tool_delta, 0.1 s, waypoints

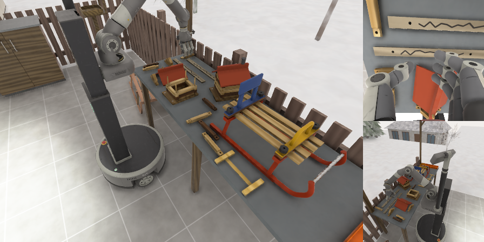R 20 717 1562, 7 100 3, 51 -1 -86, 41, tips 0 -33 176, 30 31 178, 0 31 178, -30 31 178. Base. Camera 867, -1 69 72, 100 2 0

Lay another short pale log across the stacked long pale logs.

R542436516499499500501t500501500i500500500m500499500r500499500
